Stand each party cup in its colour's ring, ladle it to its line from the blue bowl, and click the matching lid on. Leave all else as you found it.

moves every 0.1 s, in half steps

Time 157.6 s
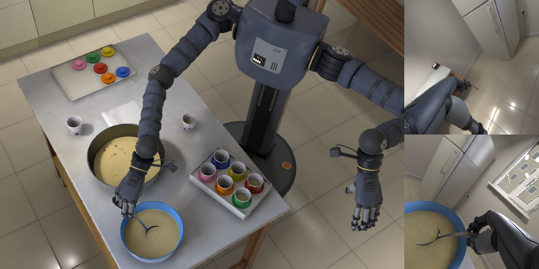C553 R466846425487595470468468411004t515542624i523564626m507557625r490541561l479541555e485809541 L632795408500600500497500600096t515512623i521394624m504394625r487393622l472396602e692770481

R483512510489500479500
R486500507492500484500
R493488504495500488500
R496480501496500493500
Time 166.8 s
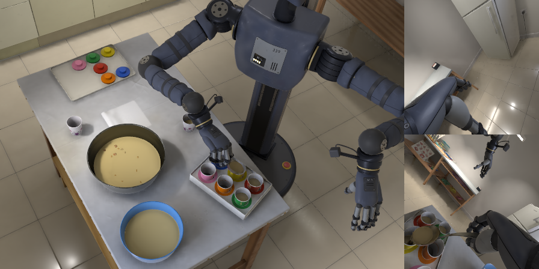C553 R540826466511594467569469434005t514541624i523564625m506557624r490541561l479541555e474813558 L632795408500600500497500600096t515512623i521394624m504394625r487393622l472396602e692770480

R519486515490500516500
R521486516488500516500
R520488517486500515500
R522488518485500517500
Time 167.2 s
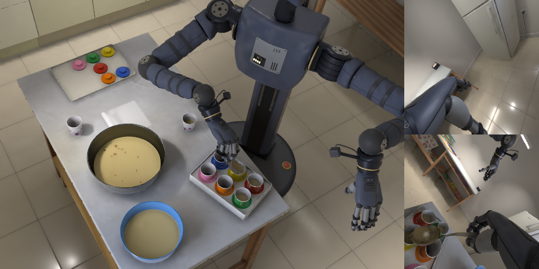C553 R544823469499591459572472437005t514541624i523564625m506557624r490541561l479541555e474812557 L632795408500600500497500600096t515512623i521394624m504394625r487393622l472396602e692770480

R524488520487500519500
R526490521487500519500
R522492518488500516500t501504499m500500501
R516494512491498512500
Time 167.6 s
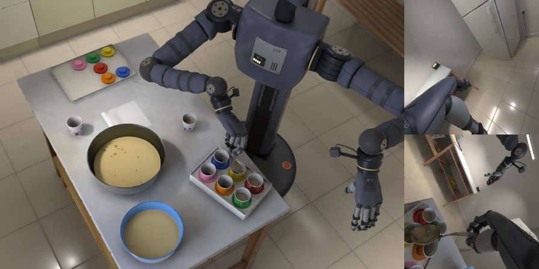C553 R549820473487585450576476439004t514541624i524565625m506557624r490541561l479541555e476812554 L632795408500600500497500600096t515512623i521394624m504394625r487393622l472396602e692770480

R509496506
hold
Ri500497500m500498499
hold
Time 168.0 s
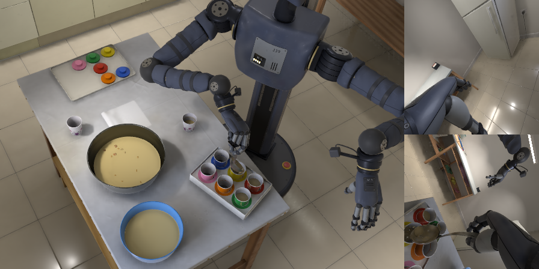C553 R550820473485584448577477441004t515542624i524565625m506558625r490541561l479541555e476812553 L632795408500600500497500600096t515512623i521394624m504394625r487393622l472396602e692770480

hold
hold
hold
R491500496503502495500
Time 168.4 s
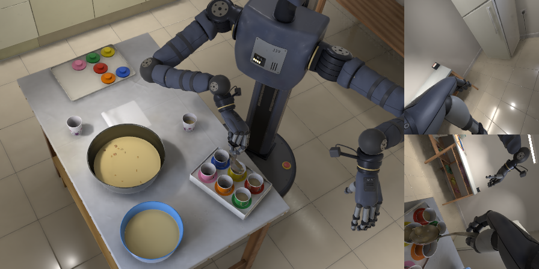C553 R550820473485584448577477441004t515542624i524564626m506557625r490541561l479541555e476812553 L632795408500600500497500600096t515512623i521394624m504394625r487393622l472396602e692770480

R483504487509502488500
R476508482516500479500
R470512478521498474500
R467514475521500472500
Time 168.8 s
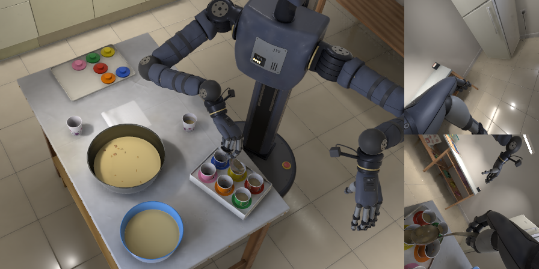C553 R545822470497591458573473438004t515542624i524564626m506557625r490541561l479541555e474812556 L632795408500600500497500600096t515512623i521394624m504394625r487393622l472396602e692770480

R467516475521502472500
R465514475519504474500
R459510475514508477500
R447504472511516482500
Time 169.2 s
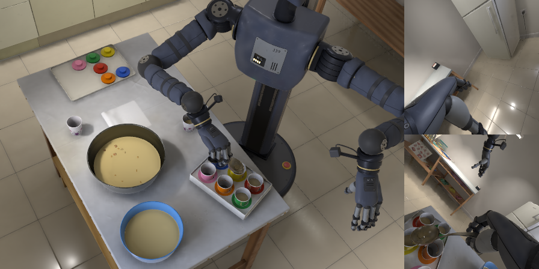C553 R538825465515594470565468431004t515542624i524564626m506557625r490541561l479541555e474813558 L632795408500600500497500600096t515512623i521394624m504394625r487393622l472396602e692770480

R437500470509522488500
R426496465507526489500
R417496461506530491500
R414496458503534495500
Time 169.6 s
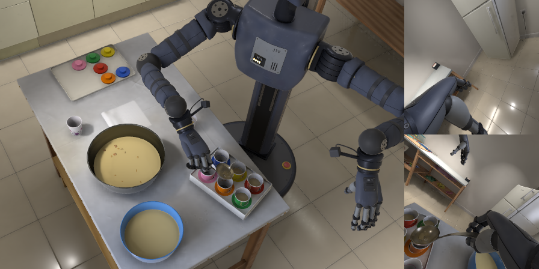C553 R521825457518595473547468418004t515542624i524564626m506557625r490541561l479541555e472812559 L632795408500600500497500600096t515512623i521394624m504394625r487393622l472396602e692770480

R416496456500534498500
R420496457500534502500e495482495
R422494458501534504500
R422496458501534504500
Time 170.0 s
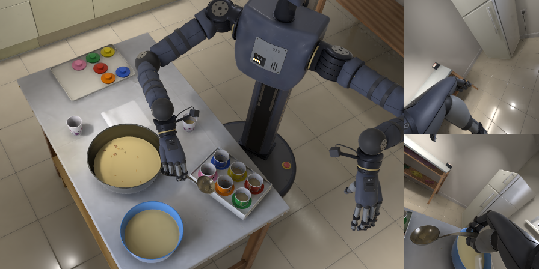C553 R503824448510595470525468408004t515542624i524564626m506557625r490541561l479541555e472808558 L632795408500600500497500600096t515512623i521394624m504394625r487393622l472396602e692770481

R426496457499534504500
R430496458499534504500
R430496458499536504500
R433496456499536504500
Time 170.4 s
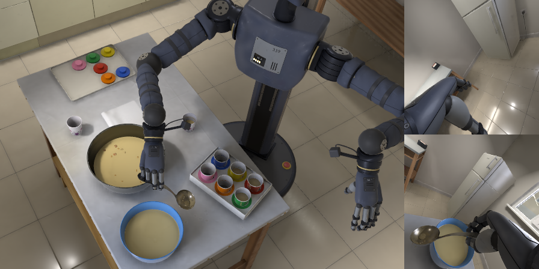C553 R486824439499595469500469405004t515542624i524564626m506557625r490541561l479541555e474806553 L632795408500600500497500600096t515512623i521394624m504394625r487393622l472396602e692770481

R435496457499534506500
R440496458499532506500
R446498460499530504500
R459502465501524504500
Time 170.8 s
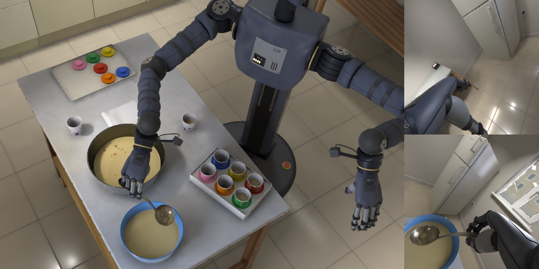C553 R471823430489595470478468408004t515542624i524564626m506557625r490541561l479541555e479803545 L632795408500600500497500600096t515512623i521394624m504394625r487393622l472396602e692770481

R474508473502518507500
R489518479501512511500
R500526484503508513500
R509534488505504514500
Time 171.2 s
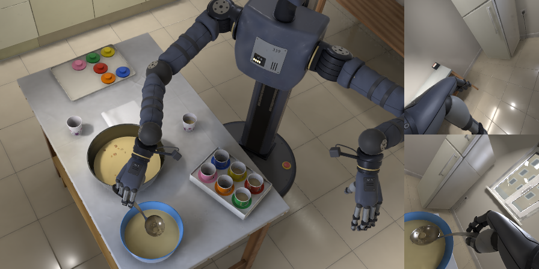C553 R467827425480594474471469410004t515542624i524564626m506557625r490541561l479541555e484801539 L632795408500600500497500600096t515512623i521394624m504394625r487393622l472396602e692770481

R515540491505502512500
R511540497
R504536499
R495534503499500498500
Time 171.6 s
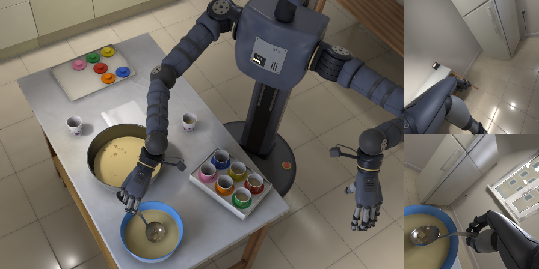C553 R469836423474594477471470409004t515542624i524564626m506557625r490541561l479541555e487804537 L632795408500600500497500600096t515512623i521394624m504394625r487393622l472396602e692770481

R493534504496500493500e494512509
R490536506494500490500
R490534506495500488500
R486526507494498484500
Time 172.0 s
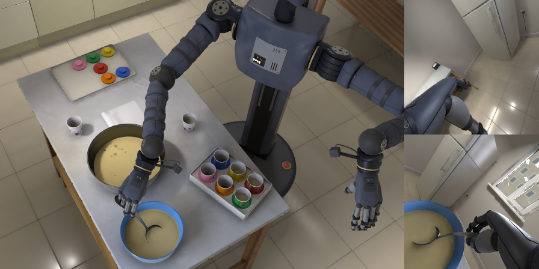C553 R467844424481594473469468410004t515542624i524564626m506557625r490541561l479541555e486808539 L631795408500600500497500600096t515512623i521394624m504394625r487393622l472396602e692770480

R481522510491500479500
R479518511487500476500
R481512510489500477500
R486500507492500484500
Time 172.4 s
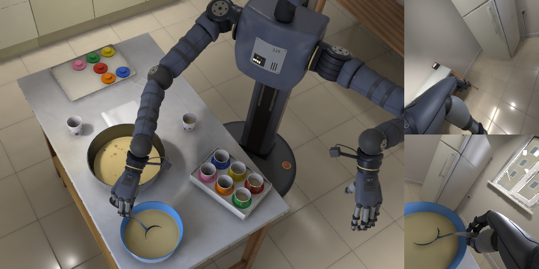C553 R464848426496594466464467413004t515542624i524564626m506557625r490541561l479541555e484811543 L631795408500600500497500600096t515512623i521394624m504394625r487393622l472396602e692770480

R491488504493500488500
R497484503
R498482501499500496500
R498480501
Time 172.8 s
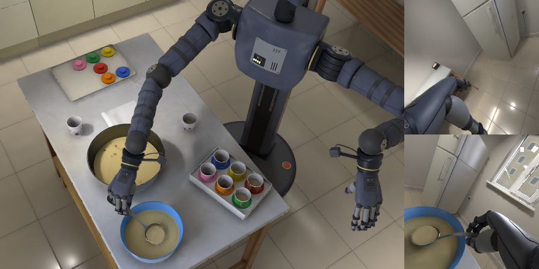C553 R463845427502593463462466414004t514542624i524564626m506557625r490541561l479541555e483811545 L632795408500600500497500600096t515512623i521394624m504394625r487393622l472396602e692770480

R500480500
R502480500
R500480500
R495484503497500495500
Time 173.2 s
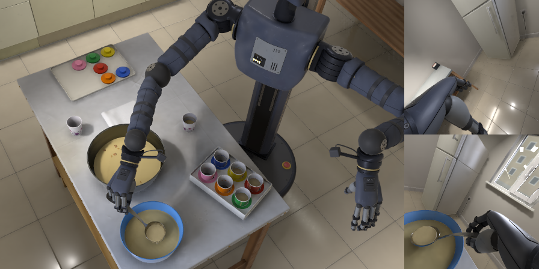C553 R463842427502593463462466414004t514542624i524564626m506557625r490541561l479541555e482809545 L632795408500600500497500600096t515512623i521394624m504394625r487393622l472396602e692770480

R495486505494500490500
R492488506493500486500
R488486505492500482500
R488486505491500479500
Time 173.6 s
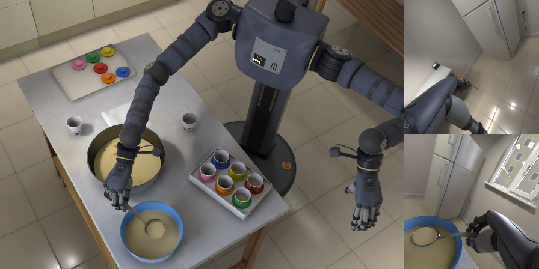C553 R461838427511590458459466415004t514542624i524564626m506557625r490541561l479541555e480809546 L631795408500600500497500600096t515512623i521394624m504394625r487393622l472396602e692770480

R490488506490500481500
R493492504493500488500
R498496501496500493500
hold
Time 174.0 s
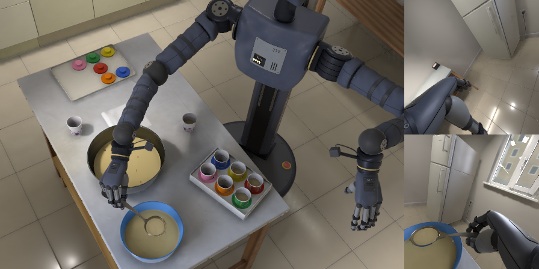C553 R460836428520586454455466417004t514541624i524564626m506557625r490541561l479541555e480810548 L631795408500600500497500600096t515512623i521394624m504394625r487393622l472396602e692770480

hold
R500498500
R500498502
hold
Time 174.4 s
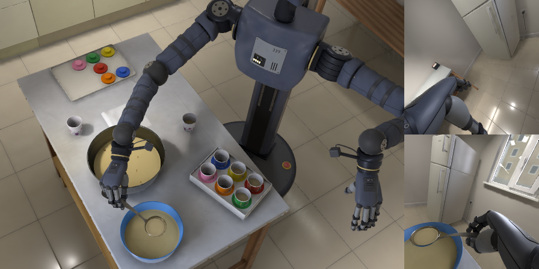C553 R460836428520586454455466417004t514542624i524564626m506557625r490541561l479541555e480810548 L632795408500600500497500600096t515512623i521394624m504394625r487393622l472396602e692770480

hold
hold
hold
hold
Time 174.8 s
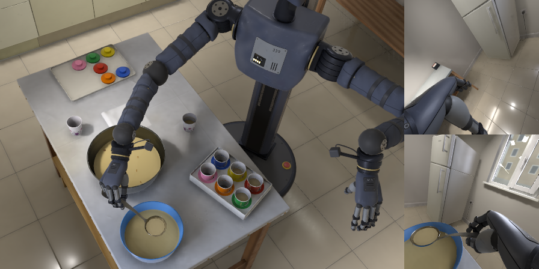C553 R460836428520586454455466417004t514541624i524564626m506557625r490541561l479541555e479810548 L632795408500600500497500600096t515512623i521394624m504394625r487393622l472396602e692770480

hold
hold
hold
R503498503498500501500
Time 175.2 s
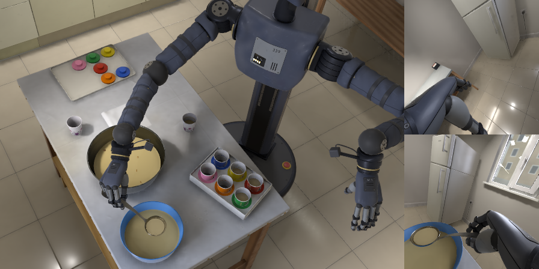C553 R460836428520586454455466417004t514541624i524564626m506557625r490541561l479541555e479810548 L632795408500600500497500600096t515512623i521394624m504394625r487393622l472396602e692770480

R506496508495500503500
R513494516495500503500
R519492521497500503500
R528492528497496503500e481512534
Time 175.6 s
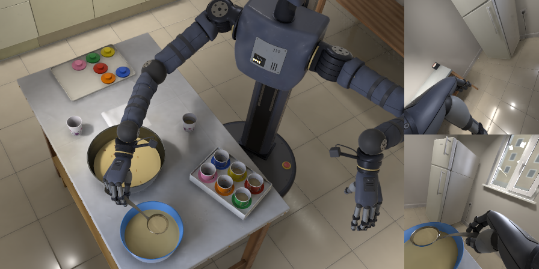C553 R463835431517586451456462418004t514541624i524564626m506557625r490541561l479541555e478813553 L631795408500600500497500600096t515512623i521394624m504394625r487393622l472396602e692770480

R535492533498494501500
R540494537500488500500
R546494538500482500500
R552498540500478498500
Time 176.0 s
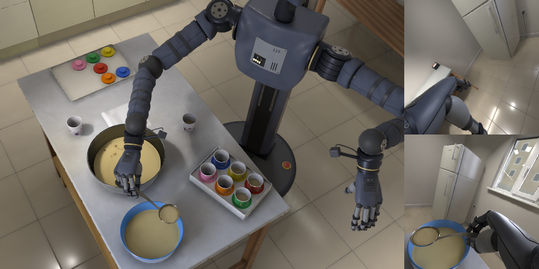C553 R472834438520586452464461415004t514541624i524564626m506557625r490541561l479541555e474816561 L632795408500600500497500600096t515512623i521394624m504394625r487393622l472396602e692770480

R554500540501474496500
R558502541503472497500
R562502542502472499500
R565504545500474498500
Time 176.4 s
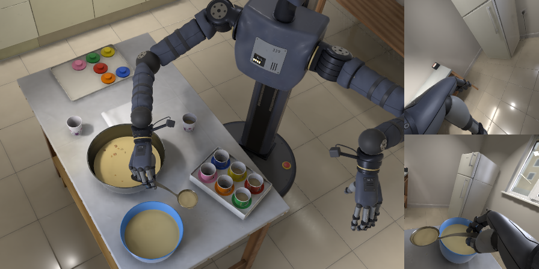C553 R485835447530586459482463409004t514541624i524564626m506557625r490541561l479541555e471817568 L631795408500600500497500600096t515512623i521394624m504394625r487393622l472396602e692770480

R565504547500476498500
R566506548500476498500
R566508548500476498500e491502527
R569508546500478498500
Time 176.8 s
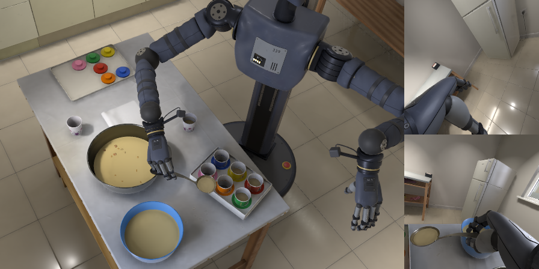C553 R501836458538586465498463407004t514541624i524564626m506557625r490541561l479541555e470819575 L632795408500600500497500600096t515512623i521394624m504394625r487393622l472396602e692770480

R565506545503478497500
R564508543503480495500
R557508537503482497500
R549506533500484498500
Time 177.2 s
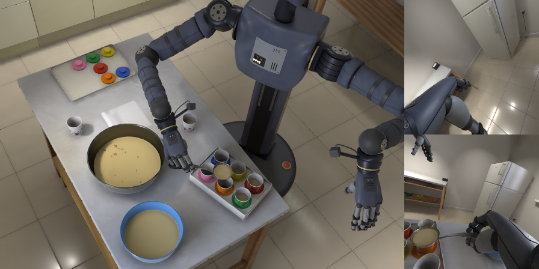C553 R515838467544586472512464407004t514541624i524564626m506557625r490541561l479541555e469820578 L632795408500600500497500600096t515512623i521394624m504394625r487393622l472396602e692770480

R541504527500486498500
R532500522498490501500
R525496516495494503500
R514496510498496501500
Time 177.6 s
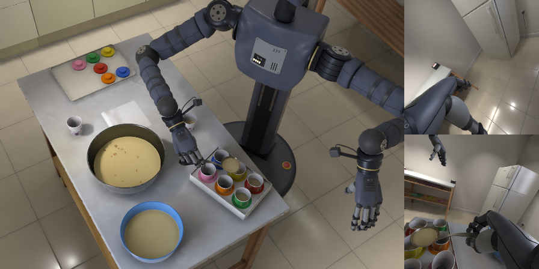C553 R523838472545586474519462409004t514541624i524564626m506557625r490541561l479541555e470821580 L632795408500600500497500600096t515512623i521394624m504394625r487393622l472396602e692770480

hold
hold
hold
hold
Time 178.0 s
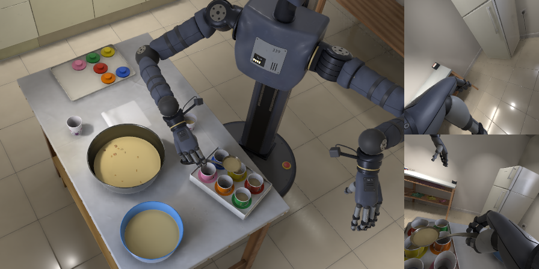C553 R523838472545586475520463409004t514541624i524564626m506557625r490541561l479541555e470821580 L631795408500600500497500600096t515512623i521394624m504394625r487393622l472396602e692770480

hold
hold
hold
hold
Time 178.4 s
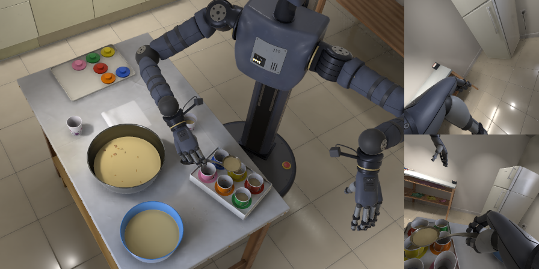C553 R523838472545586474520463410004t514541624i524564626m506557625r490541561l479541555e470821580 L632795408500600500497500600096t515512623i521394624m504394625r487393622l472396602e692770480

hold
hold
R504494501499500506500
R510488502497500512500
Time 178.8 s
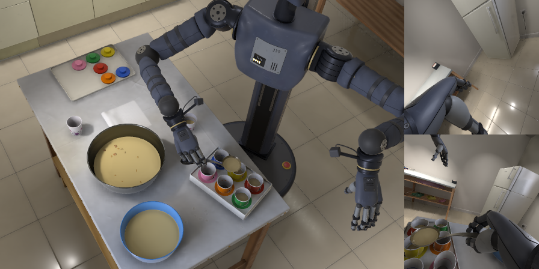C553 R524838472543586474521463410004t514541624i524564626m506557625r490541561l479541555e470821580 L631795408500600500497500600096t515512623i521394624m504394625r487393622l472396602e692770480

R517482506496500517500
R521480507494500523500
R519482507495500521500
R516484504496500516500
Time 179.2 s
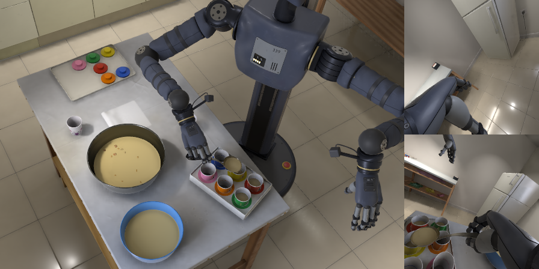C553 R527834474529591471527463411004t514541624i524564626m506557625r490541561l479541555e469820577 L632795408500600500497500600096t515512623i521394624m504394625r487393622l472396602e692770480

R512484503497500514500
R511484505497500514500
R513486505497500514500
R514486503497500514500
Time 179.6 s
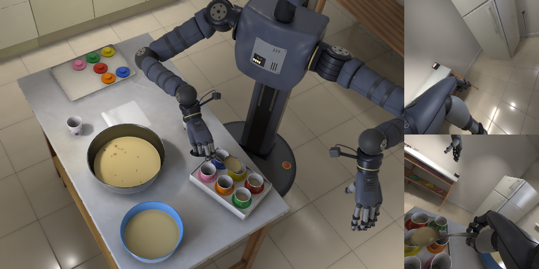C553 R529831474519593469531464412004t514541624i524564626m506557625r490541561l479541555e470819574 L632795408500600500497500600096t515512623i521394624m504394625r487393622l472396602e692770480

R514486503497500514500
R514486503497500514500
R512488503497500512500
R510490502498500508500
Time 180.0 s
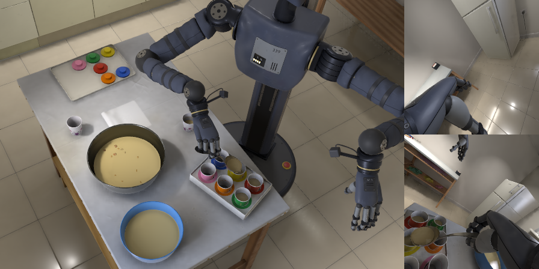C553 R532828475509594466534465413004t514541624i524564626m506557625r490541561l479541555e470818570 L632795408500600500497500600096t515512623i521394624m504394625r487393622l472396602e692770480

R505494503499500504500
R500498502
R494504499501500494500
R490508498503500488500
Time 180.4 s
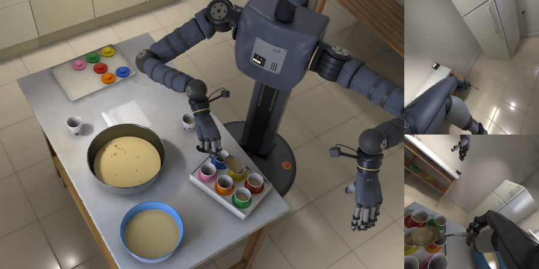C553 R532828475509594466534465413004t514541624i524564626m506557625r490541561l479541555e471818570 L632795408500600500497500600096t515512623i521394624m504394625r487393622l472396602e692770480

R486510497504500483500
R484512496505500479500
R488508497504500484500
R494506500502500492500
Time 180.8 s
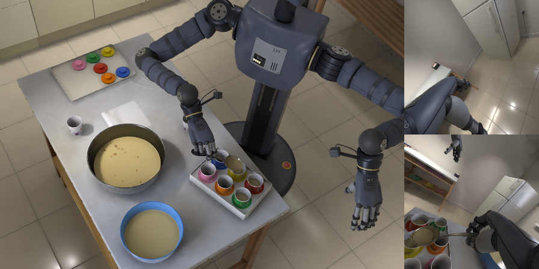C553 R530830474521593469530464412004t514541624i524564626m506557625r490541561l479541555e470819574 L631795408500600500497500600096t515512623i521394624m504394625r487393622l472396602e692770480

R498504501501500494500
R498502500501500494500
R498502500
R498504500501500496500
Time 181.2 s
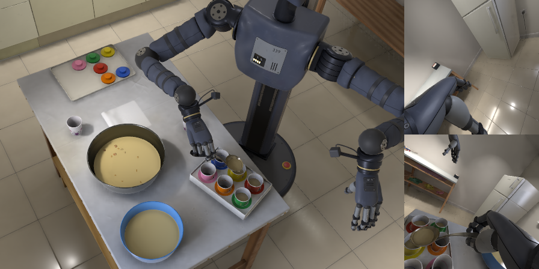C553 R529831474524592470529464411004t514541624i524564626m506557625r490541561l479541555e470819575 L632795408500600500497500600096t515512623i521394624m504394625r487393622l472396602e692770480

hold
R500502500501500496500
R500502500501500496500
R496504499501500496500
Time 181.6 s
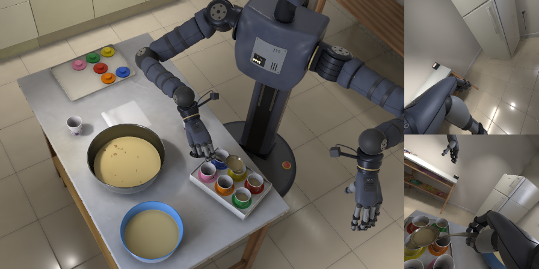C553 R529832474526592470528463411004t514541624i524564626m506557625r490541561l479541555e470819575 L632795408500600500497500600096t515512623i521394624m504394625r487393622l472396602e692770480

R493502494
R489500487
R479498476
R469496466500500502500
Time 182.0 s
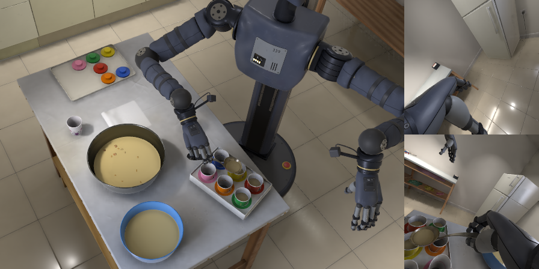C553 R526832471527592471527463411004t514541624i524564626m506557625r490541561l479541555e470819574 L632795408500600500497500600096t515512623i521394624m504394625r487393622l472396602e692770480

R462496455
R458496452499500504500e500482473
R465494458497500505500e500482477
R477492469496500507500
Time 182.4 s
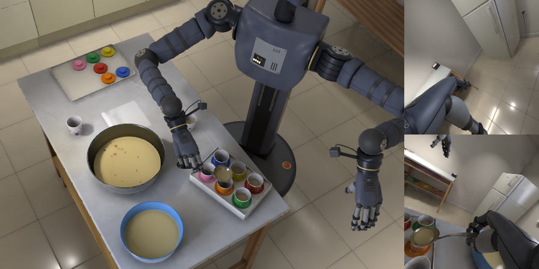C553 R518832461524592470529463411004t514541624i524564626m506557625r490541561l479541555e470815569 L631795408500600500497500600096t515512623i521394624m504394625r487393622l472396602e692770480

R494490484497500512500
R507486496496500517500
R518484502495500521500
R521482505495502521500
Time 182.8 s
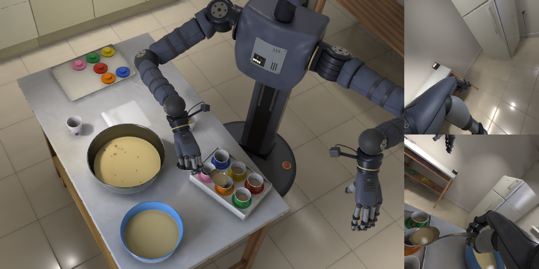C553 R518829459513594467534465413004t514541624i524564626m506557625r490541561l479541555e470813565 L632795408500600500497500600096t515512623i521394624m504394625r487393622l472396602e692770480

R523482508495502521500
R523484508495500519500
R523484506496498517500
R523486506495500519500
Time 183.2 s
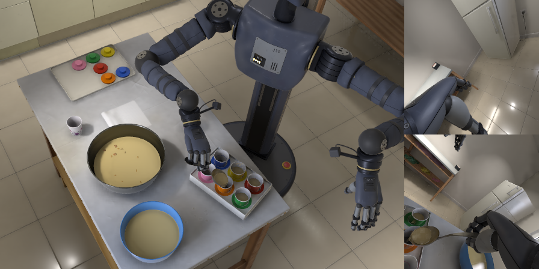C553 R523825460498593464539467414004t514541624i524564626m506557625r490541561l479541555e471812562 L632795408500600500497500600096t515512623i521394624m504394625r487393622l472396602e692770480

R523486506495500519500
R525486506496500517500
R525486508495500519500
R527488509495500521500
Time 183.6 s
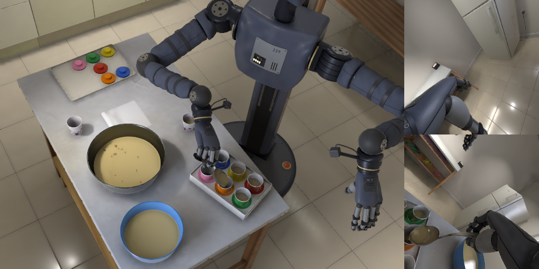C553 R527823461484590460543470415004t514542624i524564626m506557625r490541561l479541555e473810557 L632795408500600500497500600096t515512623i521394624m504394625r487393622l472396602e692770480

R531488508494500523500
R531488508494500523500
R527490507495500519500
R521494505496500516500
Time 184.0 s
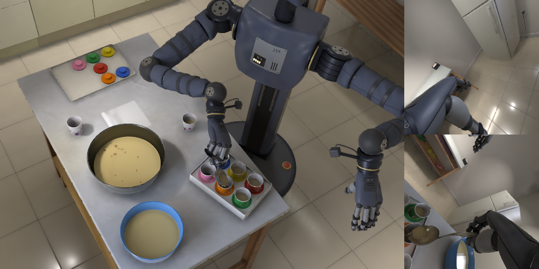C553 R533820463469585457548475416004t515542624i524564626m506557625r490541561l479541555e476809551 L632795408500600500497500600096t515512623i521394624m504394625r487393622l472396602e692770480

R511496505
hold
hold
hold
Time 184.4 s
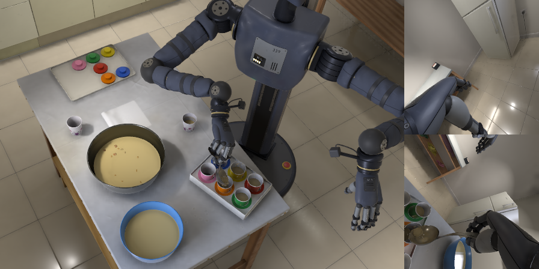C553 R535819463466583456549476416004t515542624i524564626m506557625r490541561l479541555e477809550 L632795408500600500497500600096t515512623i521394624m504394625r487393622l472396602e692770480

hold
R500500500
R498500500
R490502498502500492500
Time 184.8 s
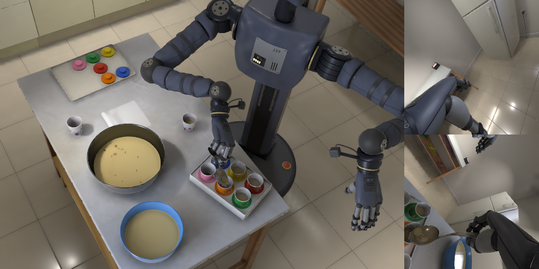C553 R535820463466583456549476416004t515542624i524564626m506557625r490541561l479541555e477809550 L632795408500600500497500600096t515512623i521394624m504394625r487393622l472396602e692770480

R479504495504500483500
R468510494507500473500
R461512492508500467500
R459514490509500465500
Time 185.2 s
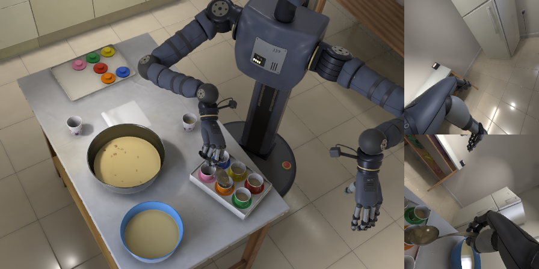C553 R529822462483590460544471415004t515542624i524564626m506557625r490541561l479541555e474810556 L632795408500600500497500600096t515512623i521394624m504394625r487393622l472396602e692770480

R460516488508500467500
R458514487505504470500
R454510484504510474500
R449504481503516480500
